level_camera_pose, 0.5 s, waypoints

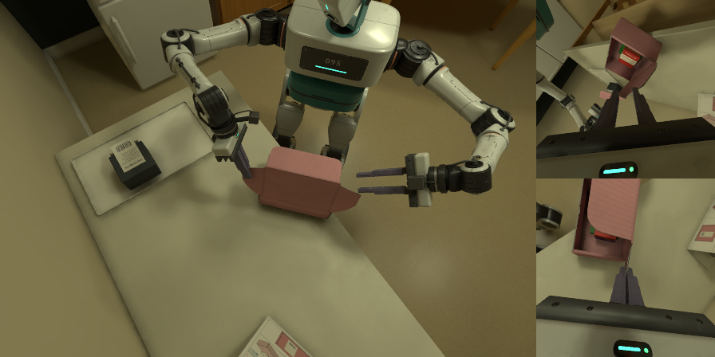R -50 856 371, 29 90 -32, -24 -26 -94, 2. L 270 800 321, -82 55 17, 15 49 -86, 31. Base. Camera 1808, 1 92 38, 100 -1 0
R488714343529590468476474406002 L567700330418555517515549414031 B500500500

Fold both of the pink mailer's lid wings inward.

R488714343528590467476473407000 L570700325446584494492487401031
